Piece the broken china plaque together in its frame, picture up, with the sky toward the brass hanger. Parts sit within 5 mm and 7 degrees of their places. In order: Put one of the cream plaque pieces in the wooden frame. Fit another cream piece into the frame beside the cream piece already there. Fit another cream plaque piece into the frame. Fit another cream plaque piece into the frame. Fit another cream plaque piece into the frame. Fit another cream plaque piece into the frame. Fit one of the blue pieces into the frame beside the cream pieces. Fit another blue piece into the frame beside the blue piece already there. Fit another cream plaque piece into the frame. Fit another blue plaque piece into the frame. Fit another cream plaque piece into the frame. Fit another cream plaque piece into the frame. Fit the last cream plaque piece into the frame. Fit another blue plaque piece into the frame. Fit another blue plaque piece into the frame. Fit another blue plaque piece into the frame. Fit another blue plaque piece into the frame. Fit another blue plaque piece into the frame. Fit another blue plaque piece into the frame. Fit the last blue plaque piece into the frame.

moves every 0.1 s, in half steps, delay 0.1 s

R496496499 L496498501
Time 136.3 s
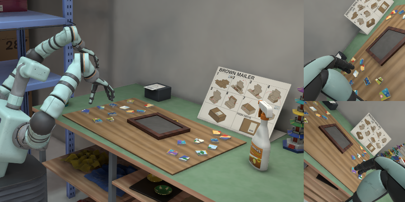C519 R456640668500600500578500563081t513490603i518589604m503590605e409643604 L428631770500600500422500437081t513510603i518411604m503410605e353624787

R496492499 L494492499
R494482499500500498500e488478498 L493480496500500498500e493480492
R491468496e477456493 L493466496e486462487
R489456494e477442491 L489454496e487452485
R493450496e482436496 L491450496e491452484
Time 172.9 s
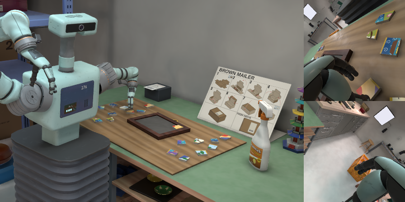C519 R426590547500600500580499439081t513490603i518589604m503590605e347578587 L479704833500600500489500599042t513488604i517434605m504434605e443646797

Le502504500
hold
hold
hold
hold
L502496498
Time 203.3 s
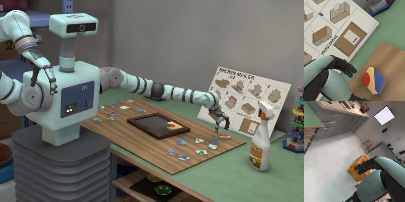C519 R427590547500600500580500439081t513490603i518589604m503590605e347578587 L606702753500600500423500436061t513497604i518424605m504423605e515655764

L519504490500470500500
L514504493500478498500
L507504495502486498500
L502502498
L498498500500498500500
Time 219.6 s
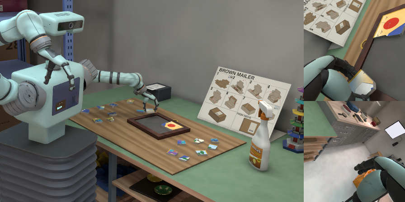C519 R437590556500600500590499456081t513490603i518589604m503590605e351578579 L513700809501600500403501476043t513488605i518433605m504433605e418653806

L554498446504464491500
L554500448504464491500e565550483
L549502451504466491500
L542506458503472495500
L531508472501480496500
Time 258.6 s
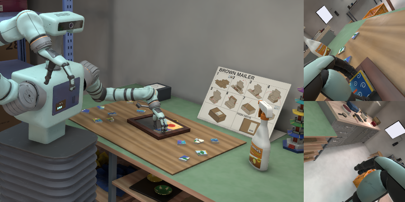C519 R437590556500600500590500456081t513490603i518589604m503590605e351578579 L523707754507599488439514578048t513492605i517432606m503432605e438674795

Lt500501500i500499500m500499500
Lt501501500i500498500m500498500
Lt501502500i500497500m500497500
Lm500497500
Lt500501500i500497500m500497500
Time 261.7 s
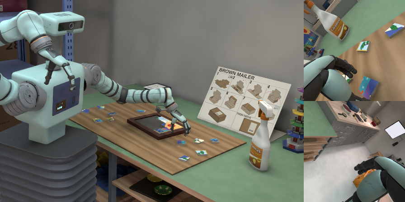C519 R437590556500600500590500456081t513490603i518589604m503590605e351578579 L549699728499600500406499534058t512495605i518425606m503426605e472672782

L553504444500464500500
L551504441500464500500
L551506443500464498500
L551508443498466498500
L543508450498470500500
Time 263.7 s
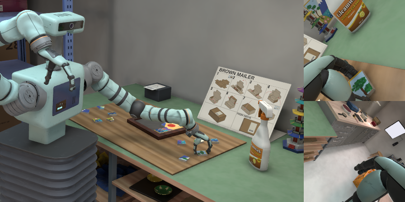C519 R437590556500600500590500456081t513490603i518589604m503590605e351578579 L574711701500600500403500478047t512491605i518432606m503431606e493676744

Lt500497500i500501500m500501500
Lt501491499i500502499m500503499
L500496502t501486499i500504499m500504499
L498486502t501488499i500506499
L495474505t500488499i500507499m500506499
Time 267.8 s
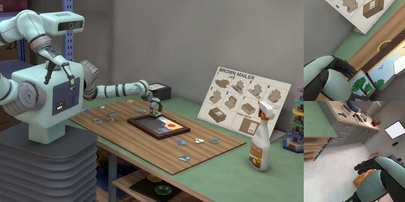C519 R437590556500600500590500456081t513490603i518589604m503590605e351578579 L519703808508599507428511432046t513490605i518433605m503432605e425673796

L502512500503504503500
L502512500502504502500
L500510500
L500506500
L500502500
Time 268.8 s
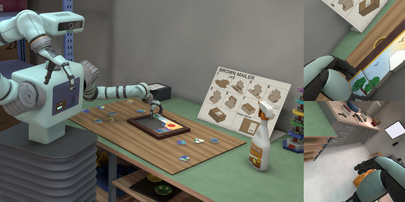C519 R437590556500600500590500456081t513490603i518589604m503590605e351578579 L519707808506599508426510434046t513491605i518433605m503431605e426674796

Lt500502500i500498500m500498500
Lt500502500i500497500m500497500
Lt500502500
Lt500501500i500497500
hold
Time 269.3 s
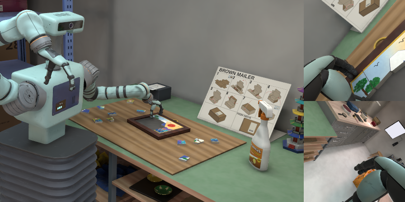C519 R437590556500600500590500456081t513490603i518589604m503590605e351578579 L520707808506599508426510434054t512494605i518428605m503428605e426674796

L500498500i500499500
L502498502
L503496503
hold
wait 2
L496490499
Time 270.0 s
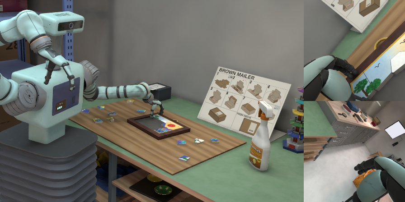C519 R437590556500600500590500456081t513490603i518589604m503590605e351578579 L520707809506599508426510434054t512494605i518428605m503428605e426674796

L495484497
L494478499
L496476501
L498482500e509544467
Le524592423
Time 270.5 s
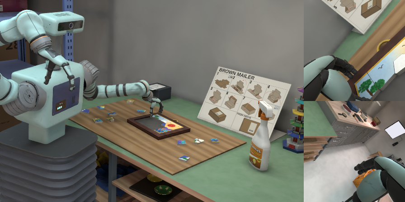C519 R437590556500600500590500456081t513490603i518589604m503590605e351578579 L519703809506599508426510434054t512494605i518428605m503428605e426672797

Le540600400
L500498500e551588392
Le562572391
L500498500502498500500e572554391
Le578536392
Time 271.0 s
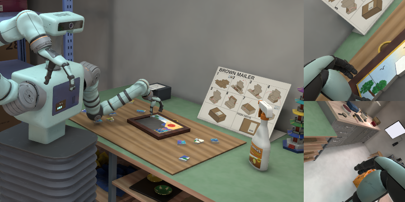C519 R437590556500600500590500456081t513490603i518589604m503590605e351578579 L519702809506599508426510434054t512494605i518428605m503428605e441698765

Le584520395
Le586506402
L487496501i500499500e559500433
L469490504502496502500e514502474
L445484511500492502500
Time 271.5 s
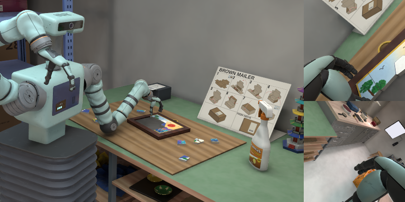C519 R437591556500600500590500456081t513490603i518589604m503590605e351578579 L518702809506599508426510433054t512494605i518428605m503428605e457701746

L423484516496490501500
L408488519495488503500
L500498502500500500500
hold
hold
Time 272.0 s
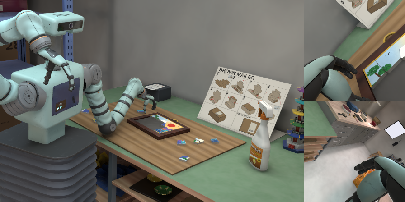C519 R437590556500600500590500456081t513490603i518589604m503590605e351578579 L509700810506600507429509430054t512494605i518427605m503428605e455701745

hold
hold
R498496502 L498496500
R495488503e498492502 L498488500e505490495
R495472503e496476501 L500474502e510474490
R498460502e496462501 L500462502e511458488
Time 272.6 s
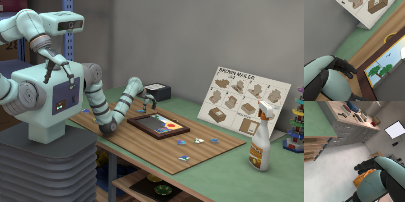C519 R437589556500600500590500456081t513490603i518589604m503590605e351577580 L509698810506600508429509430054t512494605i518427605m503428605e456701745

R498464500e498460500 L498464500e507458487
R500478500e498474500 L498478502e507470487
Le511488488
L500498500
hold
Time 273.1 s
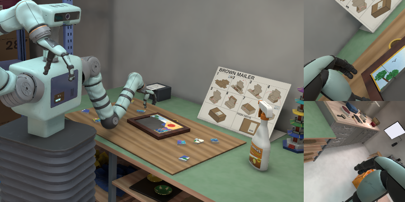C519 R437583556500600500590500456081t513490603i518589604m503590605e350569580 L509693810506600507429509430054t512494605i518427605m503428605e458692741

R500496500
hold
L499498496
L505498487500504500500t500495500i500503500m500502500
L514498474500508500500t500499500i500501500m500501500
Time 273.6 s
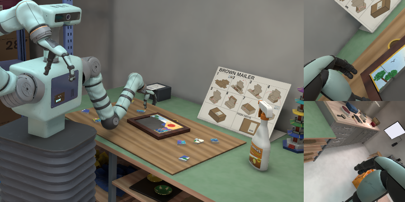C519 R437583556500600500590500456081t513490603i518589604m503590605e351569580 L510693809506600508429509430054t512494605i518427605m503428605e459692741

L522500456498512502500t500498500i500501500
L531502439495516503500t500494500i500504500m500503500
L541506425495522505500t500499500i500501500m500501500
L545506413493524505500i500501500m500501500
L546506410492526507500
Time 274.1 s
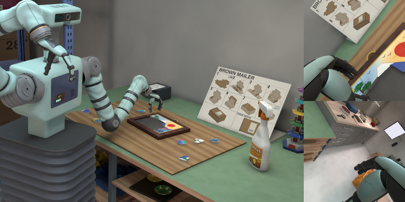C519 R437583556500600500590500456081t513490603i518589604m503590605e351569580 L519694791503600503417504444047t513490605i518430605m503430605e461692731

L546506410494526507500
L548506410495526503500
L548508410498526500500e492500472
L546508410498526500500e482506490
L546508410498524500500e482508508
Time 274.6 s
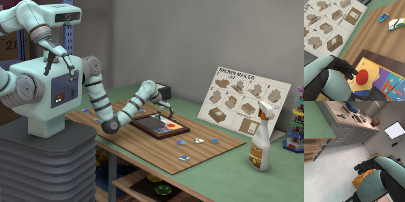C519 R437583556500600500590500456081t513490603i518589604m503590605e351569580 L533697765500600501406500466048t512490605i518430605m503430605e461691722

L544510409498524500500e488506508
L546512410498526500500e495504513
L547512412498526498500e499504533
L545512415498524498500e503504546
L536514426498522500500e508500547
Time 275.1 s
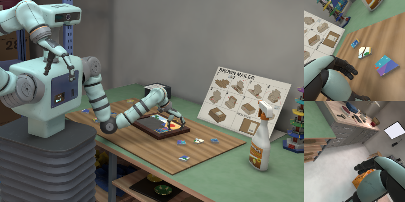C519 R437583556500600500590500456081t513490603i518589604m503590605e351569580 L544700741500600501401500487048t512491605i518430605m503430605e459692726

L529516443498518500500e511498543
L520516463496512499500e508498540
L510512480498506500500e503498533
L504504493
hold
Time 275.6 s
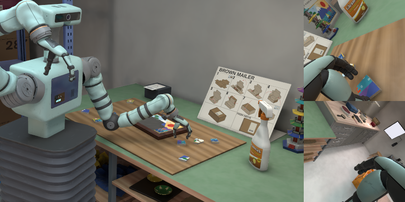C519 R437583556500600500590500456081t513490603i518589604m503590605e351570580 L550704729500600501400500499048t512491605i518430605m503430605e462691736

hold
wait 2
L499498504
L499498506
hold
hold
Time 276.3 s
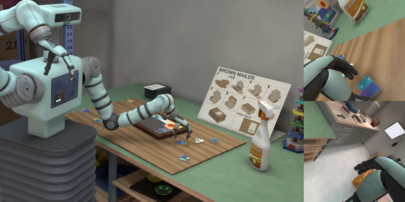C519 R437583556500600500590500456081t513490603i518589604m503590605e351570580 L551705729500600500400500499048t512491605i518430605m503430605e462691737

L500512500e496500518
L502526500
L502526502498502498500
L500522502t500498500i500503500m500503500
L498512502500500500500t500492500i500508500m500509500
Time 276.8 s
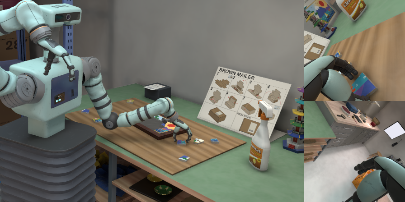C519 R437583556500600500590500456081t513490603i518589604m503590605e351569580 L551710729500600500400500500048t512490605i518430605m503430605e460692740

L498504502t500499500i500501500m500501500
Lt501494499i500503499m500502499
Lt500501500i500501500m500504500
Li499500500
hold
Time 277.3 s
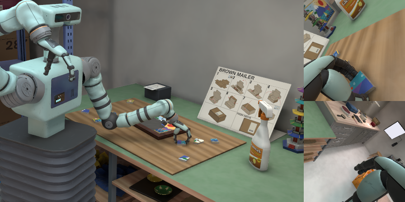C519 R437583556500600500590500456081t513490603i518589604m503590605e351569580 L551711729500600500400500499039t513487605i518435605m503437606e459692741

L500496502t500495500i500502500m500499500
L498486502t501490499i500505500m500500499
L498476502500502500500t501486498i500507499m500501499
L497474505500508500500t501489498m500503499
L494478511500516500500t501489498i500508499m500505499
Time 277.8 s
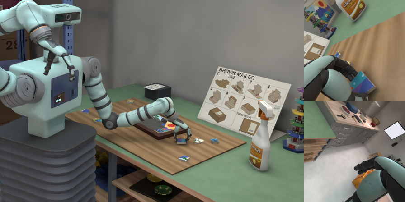C519 R437583556500600500590500456081t513490603i518589604m503590605e351569580 L551708730500600500400500502036t513484604i517436605m503436605e461692741

L488482516500524500500
L486482519498530500500
L485484521498534500500t500489498
L485486521500538500500
L485488521500538500500
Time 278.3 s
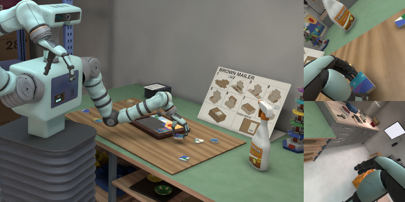C519 R437583556500600500590500456081t513490603i518589604m503590605e351569580 L547704734500600500405500531036t513484604i518436605m503437605e460690750

L485490523500536500500
L485490523500536502500
L483490521498538502500
L483490521498538500500
L485492523500536500500
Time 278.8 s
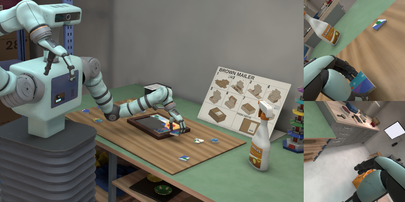C519 R437583556500600500590500456081t513490603i518589604m503590605e351569580 L543702740500600499422500563036t513484604i518436605m503437605e460687761

L485492523500536500500
L483492521500538500500e507484524
L483492521500538500500e510484522
L485494521500536500500e511482525
L485494521500536502500e511482525
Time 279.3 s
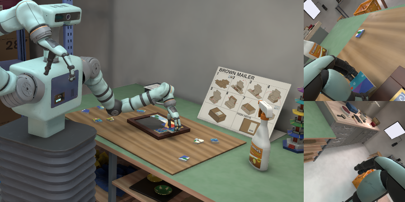C519 R437583556500600500590500456081t513490603i518589604m503590605e351569580 L540701746500600500446500584036t513484604i518436605m503437605e462683767

L483494521500536502500
L483494521500536500500
L485494521500538500500
L485494523500538500500
L483494521500536500500
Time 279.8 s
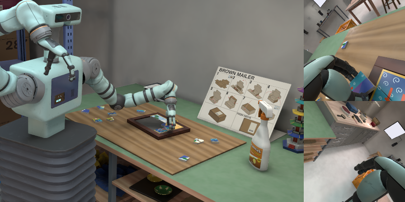C519 R437583556500600500590500456081t513490603i518589604m503590605e351570580 L535700752500600500483500599036t513484604i518436605m503437605e465676775

L483496521502536500500
L483496521502536500500e514478513
L484496519504536501500
L484496519506536499500
L484496519507538497500
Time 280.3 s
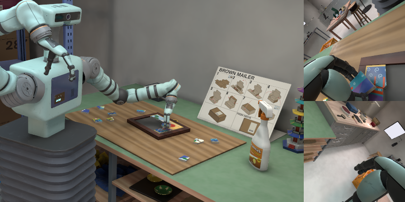C519 R437583556500600500590500456081t513490603i518589604m503590605e351569580 L532700757500600502515498599036t513484604i518436605m503437605e468671779

L484496519509536498500
L484496519509536498500e504466528
L483498521509536498500e501462533
L483498521509536496500e500468527
L484498519507536495500e497472524
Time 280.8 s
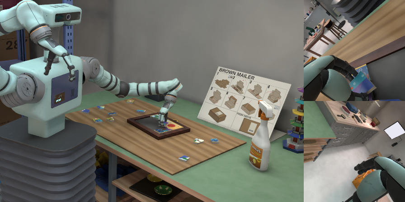C519 R437583556500600500590500456081t513490603i518589604m503590605e351570580 L528700764506599510551489585036t513484604i518436605m503437605e469662787

L484500519505536497500e498472520
L482502519505534497500e496474520
L484502519503532497500e495482515
L486504517502530498500e496486509
L489504512502522498500e498488508
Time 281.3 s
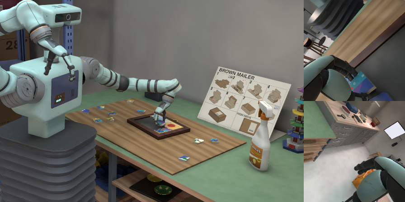C519 R437583556500600500590500456081t513490603i518589604m503590605e351570580 L524702768512599511573484566036t513484604i518436605m503437605e468656791

L492504507500512498500e497494505
L495504503500506500500
hold
hold
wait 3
L497494497
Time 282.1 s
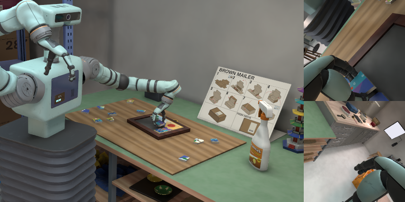C519 R437583556500600500590500456081t513490603i518589604m503590605e351570580 L523703770513599510579483559036t513484604i518436605m503437605e468655792

hold
hold
hold
L500504500503498503500
L502512498505498503500
L502512498
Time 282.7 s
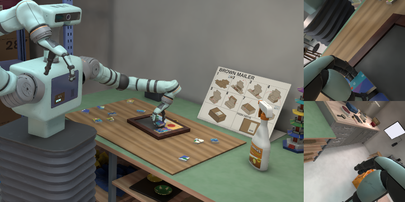C519 R437583556500600500590500456081t513490603i518589604m503590605e351569580 L523703769512599511579483559036t513484604i518436605m503437605e468655792

L500510500502500500500
L498506500
L498502498
L500498498
Lt501492499i500506499m501504499
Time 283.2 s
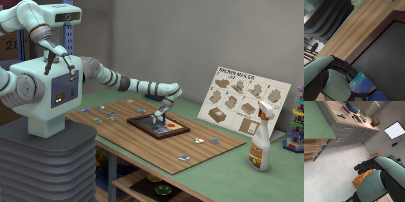C519 R437583556500600500590500456081t513490603i518589604m503590605e351570580 L524707769511598513579483559036t513484604i518436605m503437605e470657790

Lt500497500i500502500m500501500
Lt500501500i500499500m500499500
Lt500501500i500498500m500498500
Lt500501500i500498500m500498500
Lt500502500i500498500m500497500
hold
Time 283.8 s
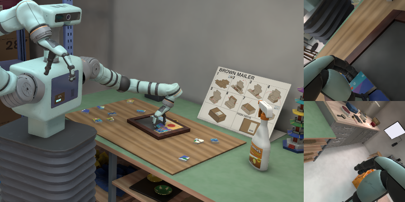C519 R437583556500600500590500456081t513490603i518589604m503590605e351570580 L524707769511598513579483559040t513486605i518434605m503435605e470657790

L498498500
L500498500
L502496502
L503496503
hold
